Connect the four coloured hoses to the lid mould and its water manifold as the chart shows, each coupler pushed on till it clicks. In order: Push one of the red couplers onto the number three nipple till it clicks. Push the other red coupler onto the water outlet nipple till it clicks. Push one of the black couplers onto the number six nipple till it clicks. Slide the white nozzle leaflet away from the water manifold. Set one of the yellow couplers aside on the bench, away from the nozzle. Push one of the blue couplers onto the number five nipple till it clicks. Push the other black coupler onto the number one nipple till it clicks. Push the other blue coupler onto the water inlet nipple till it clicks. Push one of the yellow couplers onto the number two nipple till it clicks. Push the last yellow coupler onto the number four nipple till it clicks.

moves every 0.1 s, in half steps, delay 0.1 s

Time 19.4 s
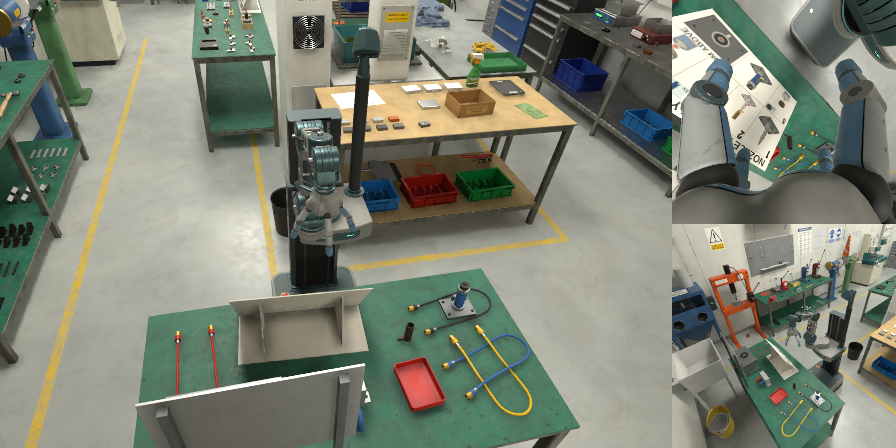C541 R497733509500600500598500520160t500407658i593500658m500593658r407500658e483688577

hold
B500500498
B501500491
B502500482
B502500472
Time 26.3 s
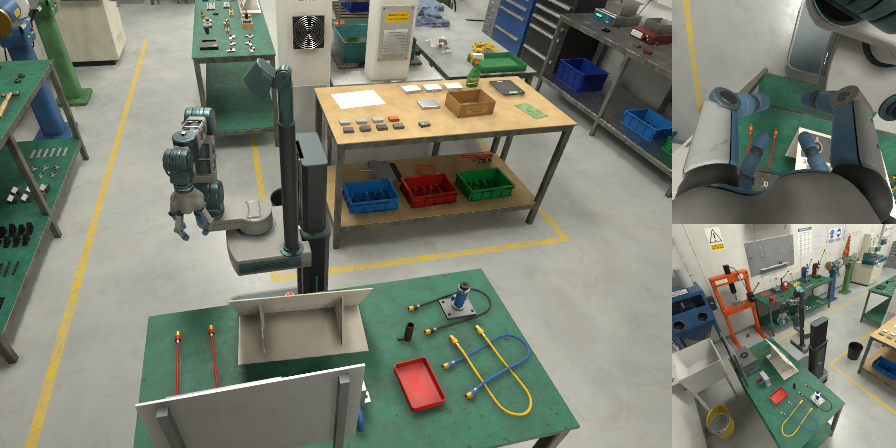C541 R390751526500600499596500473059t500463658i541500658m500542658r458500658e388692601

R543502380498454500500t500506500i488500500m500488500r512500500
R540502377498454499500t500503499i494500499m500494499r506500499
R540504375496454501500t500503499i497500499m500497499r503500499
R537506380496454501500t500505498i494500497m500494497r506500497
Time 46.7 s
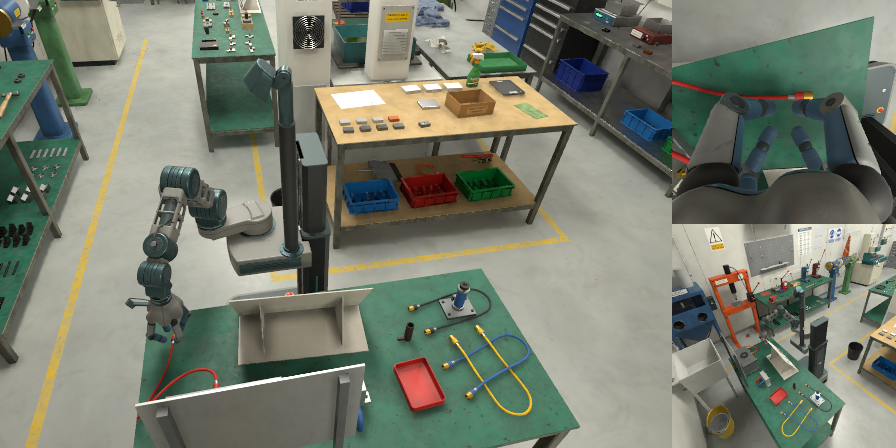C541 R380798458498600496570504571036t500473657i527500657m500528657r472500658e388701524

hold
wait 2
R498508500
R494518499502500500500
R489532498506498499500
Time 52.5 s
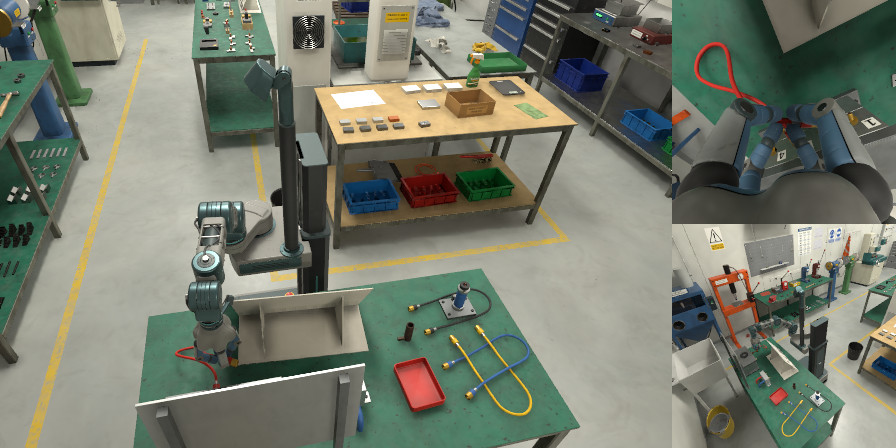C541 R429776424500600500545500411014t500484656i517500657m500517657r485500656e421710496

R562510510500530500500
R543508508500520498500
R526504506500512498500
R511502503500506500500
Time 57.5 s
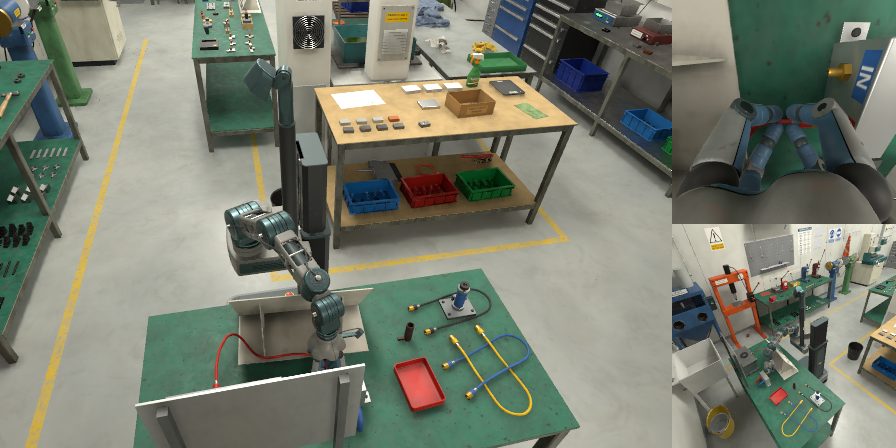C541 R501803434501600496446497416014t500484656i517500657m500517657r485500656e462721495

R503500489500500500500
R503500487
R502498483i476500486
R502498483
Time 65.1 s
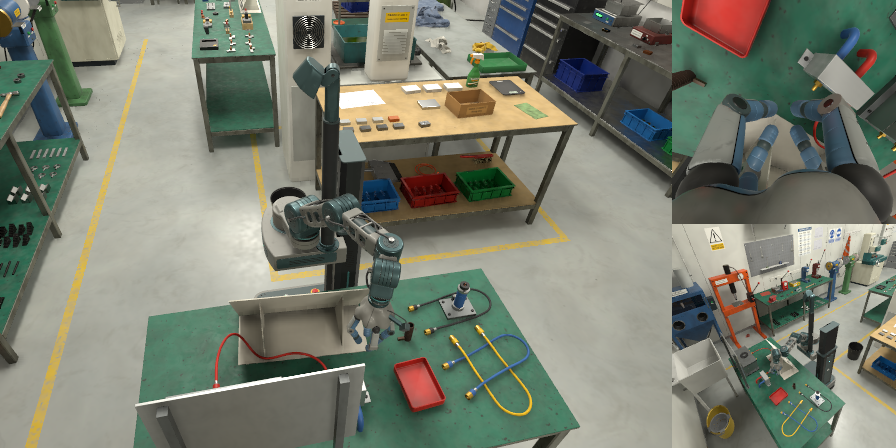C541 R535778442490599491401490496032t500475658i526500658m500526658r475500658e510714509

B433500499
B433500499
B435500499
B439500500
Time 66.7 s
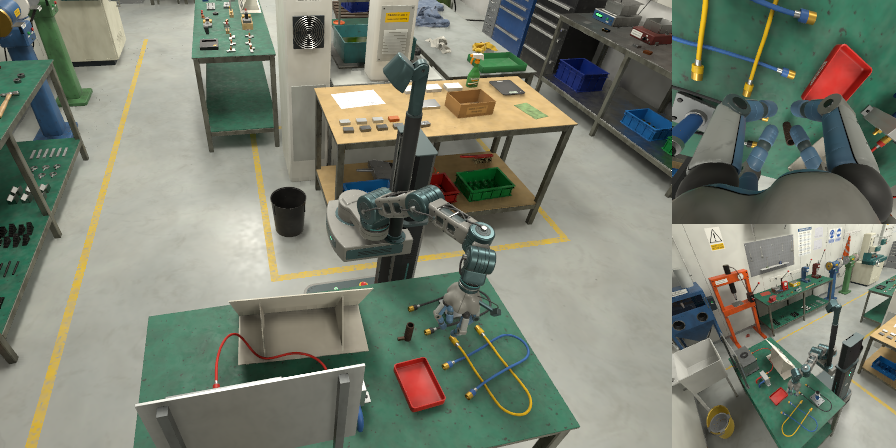C541 R596778455490599491401490497032t500475658i526500658m500526658r475500658e575714523

R495516520497510505500e467492508
R491530539492518508500e450478522
R483540556488526509500e455470534
R486550571486532512500
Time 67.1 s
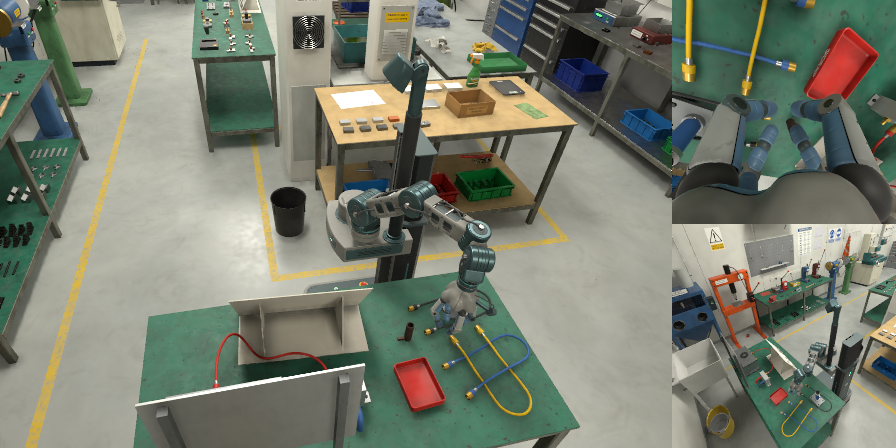C541 R594783460484598488401485507032t500475658i526500658m500526658r475500658e570712525

R486560579485534514500
R485556572484532512500
R487544557486526510500
R491528539489518507500
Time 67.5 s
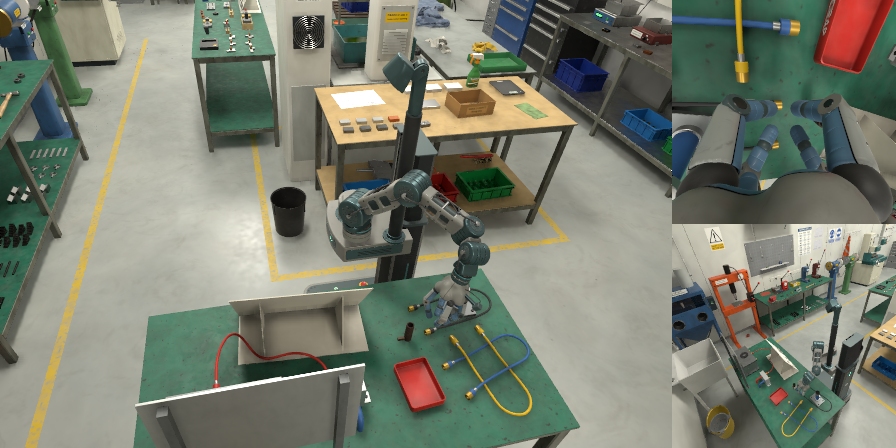C541 R591794475472594482407479531032t500475658i526500658m500526658r475500658e566708534

R495516524495510503500
R498506511498504500500
R499502504
hold
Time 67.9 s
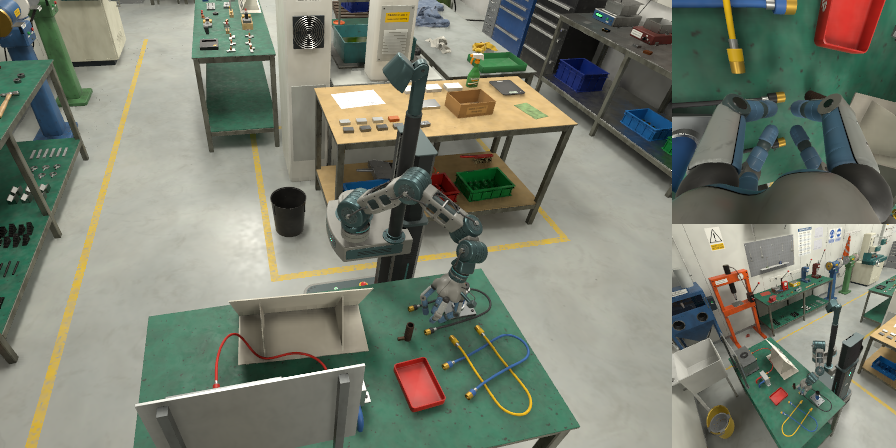C541 R590797480469593480410478539032t500475658i526500658m500526658r475500658e567708537

R500500500
hold
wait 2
R501506498499500504500
R503516495500502508500
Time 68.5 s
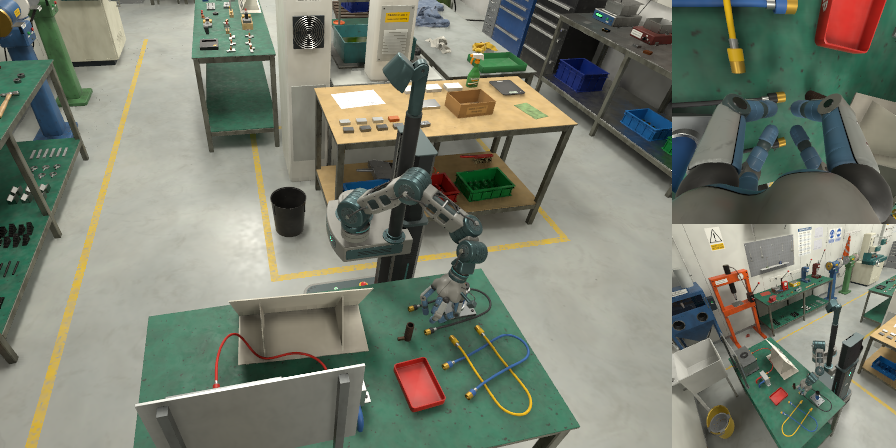C541 R590797480469593480410478538032t500475658i526500658m500526658r475500658e567708537

R506530492501502512500
R505540488501500514500
R505542488499500515500
R504540493498500511500
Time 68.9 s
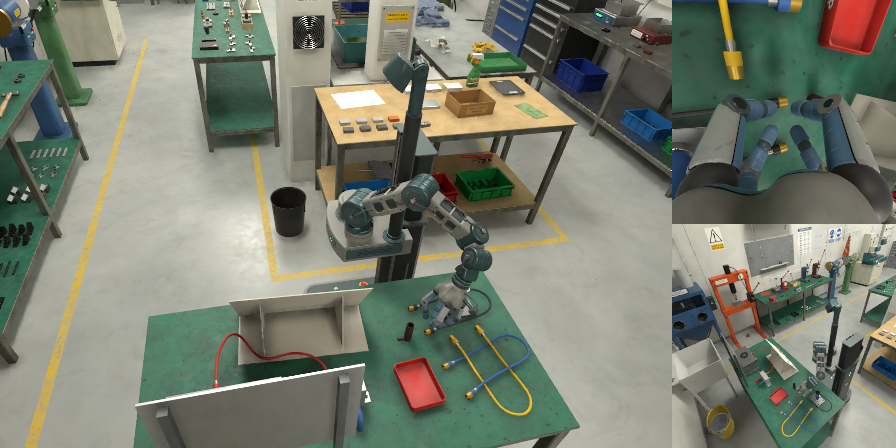C541 R591803478461590481413471539032t500475658i526500658m500526658r475500658e575714534

R503532497499500506500
R500526500
R500518500
R500510500
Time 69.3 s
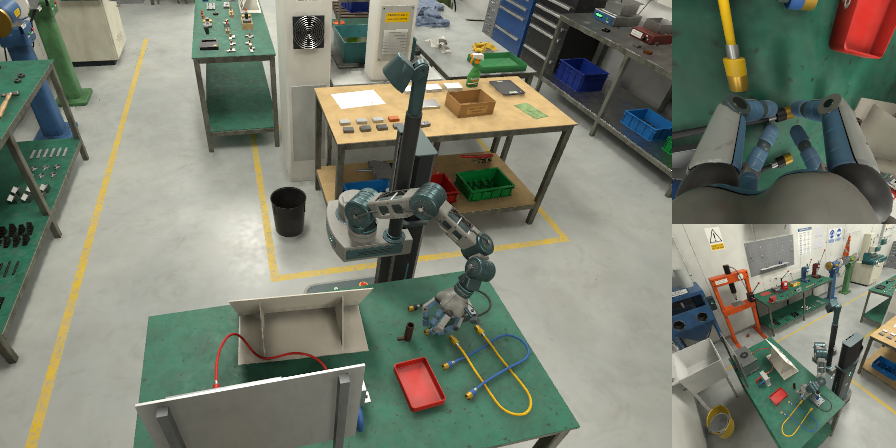C541 R592810477456588481414466539032t500475658i526500658m500526658r475500658e581720532

R500504500
Rt500499500r499500500
hold
Rr498500500
Rt500504501i495500500m500494500r504500501
R500504500t500509501
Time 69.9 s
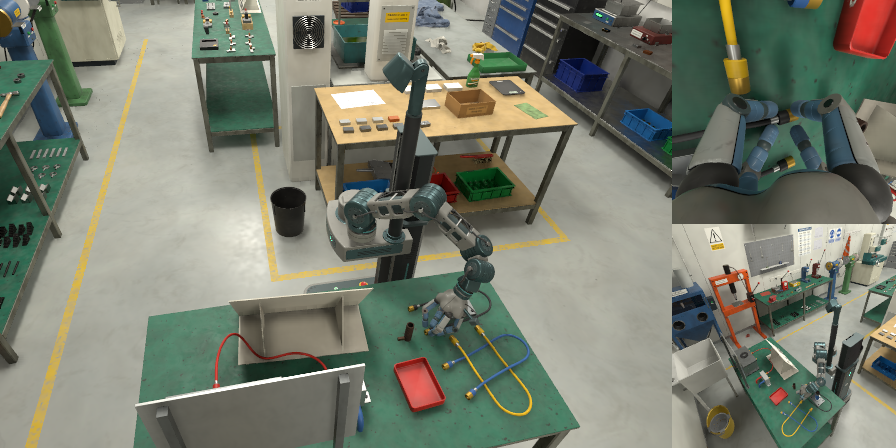C541 R592811477457588481414466539031t500476657i526500658m500526658r476500657e580720532

R500506500t500504501i495500500
Rt500505500i494500500m500494500r505500500
Rt500499500i495500500m500495500r499500500
Rt500504498i496500498m500495498r504500498
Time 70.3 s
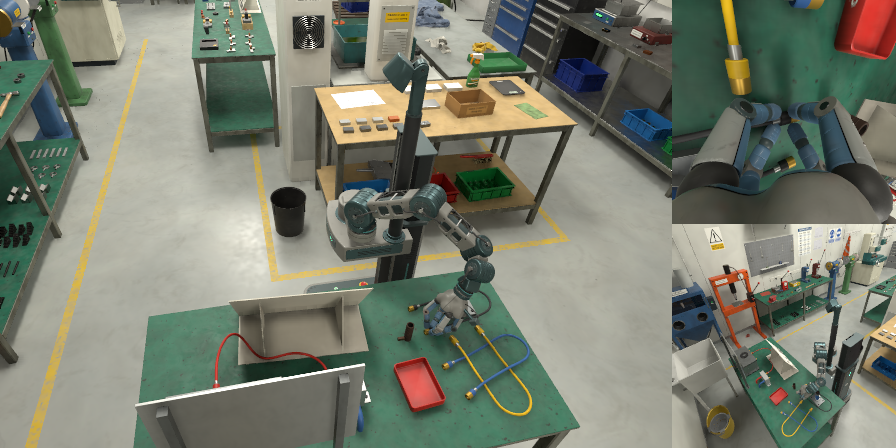C541 R592812477457588481414466539019t500482658i520500658m500520658r480500658e581720532

Rt500511495i488500493m500487493r513500493
Rt500516492i482500489m500481488r521500489
Rt500516492i483500490m500480488r522500489
Rt500511495i490500495m500487493r516500493
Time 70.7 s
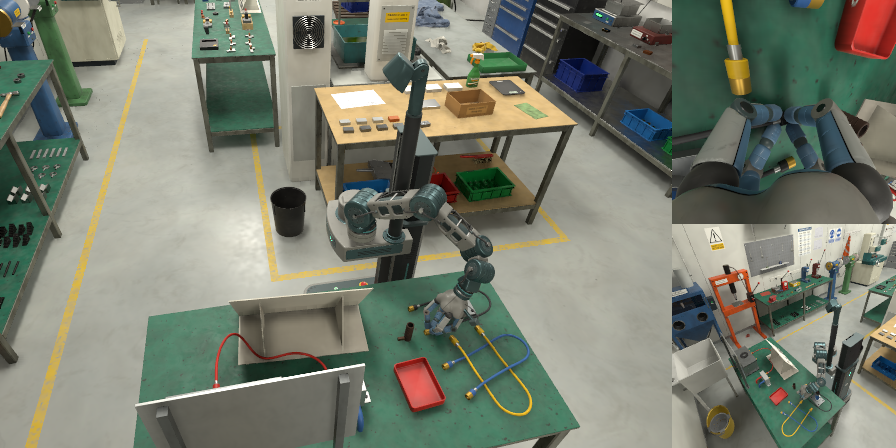C541 R592812477457588481414466539014t500483657i513500655m500516657r482500657e581721532

Rt500507498i497500499m500494498r509500497
Rt500506498i499500500m500496499r508500497
hold
Re500492500
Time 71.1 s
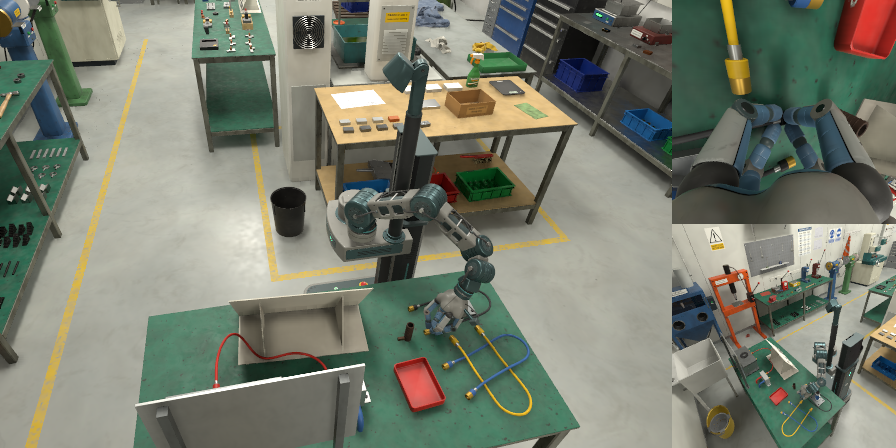C541 R592812477456588481414466539012t500483658i512500655m500514655r481500658e581721532

Re510486498
Re510482500
Re513482501
R498502499500500498500
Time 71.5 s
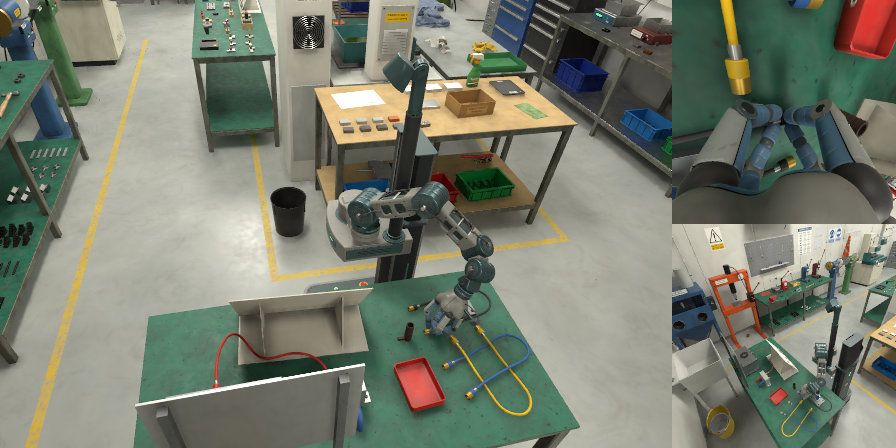C541 R592812477456588481414466539012t500483658i513500655m500514655r481500658e583718532

R498498499501500496500
R498486499500500492500
R498470500499498488500t500507497i498500499m500495498r510500496
R500452500498496482500t500508496i497500498m500495498r511500495
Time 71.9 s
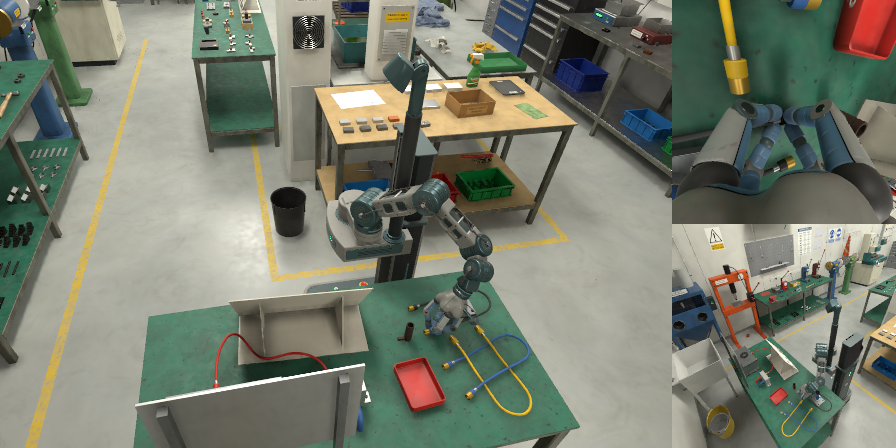C541 R592811476459589481414469539011t500483658i512500655m500513655r481500658e581715533

R503436497494494475500t500509496i496500498m500495497r512500494
R506424492490492467500i495500498m500494497r513500494
R510414489487486462500t500510495i494500497m500493496r514500493
R515406486482484459500t500511495i494500497m500492496r515500493
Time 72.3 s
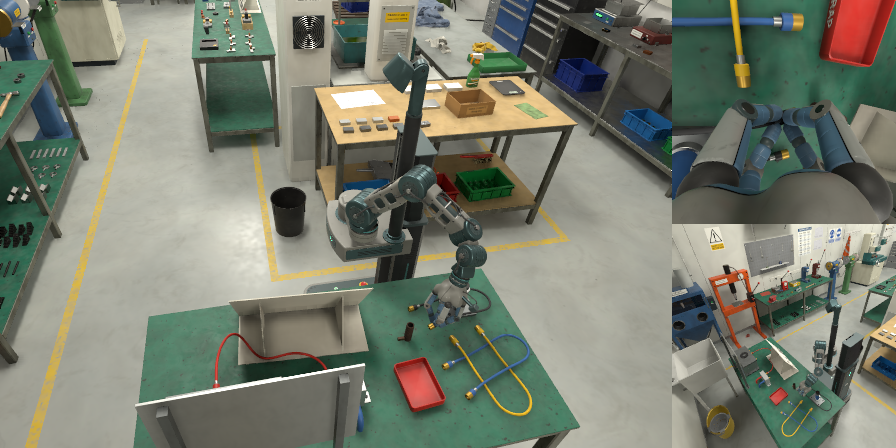C541 R593796475479594473407490535009t500484658i510500654m500511654r482500658e562700539

R517402486477482458500m500493496
R521402485474482459500
R521400485474482461500
R519398487477484466500t500509495i496500498m500495497r513500493
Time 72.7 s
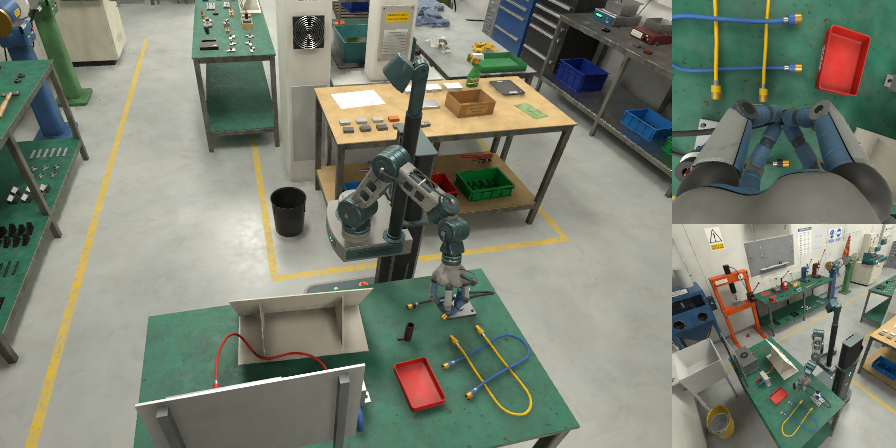C541 R597778472508590458405519523008t500484658i510500654m500511654r482500658e546693547

R518392491481484474500t500509496i497500499m500495498r513500494
R520388497484486483500r512500494
R521384503488488493500r513500494
R520380507491488498500r512500494
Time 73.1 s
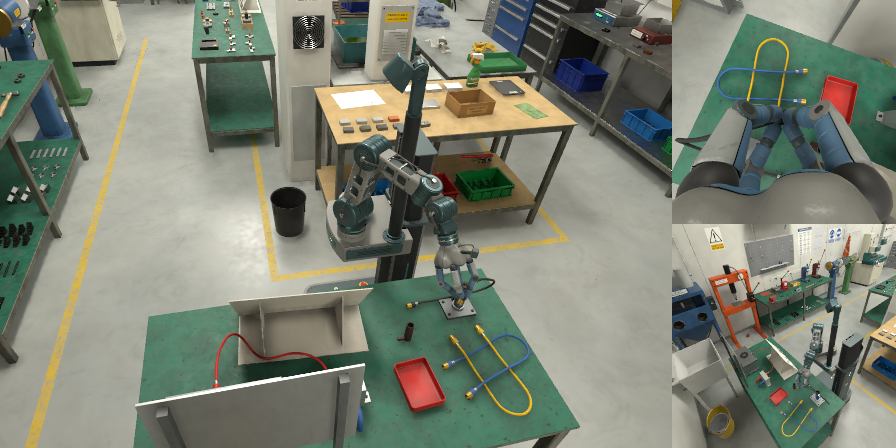C541 R602755470530580447408539508008t500484658i510500654m500511654r482500658e534689555

R519378510494488501500i497500499m500496498r512500495
R514378513494490501500t500508496i498500499m500497498r511500495
R506380517490490500500i499500500m500498499r510500496
R495382522487490497500t500507497e498496525
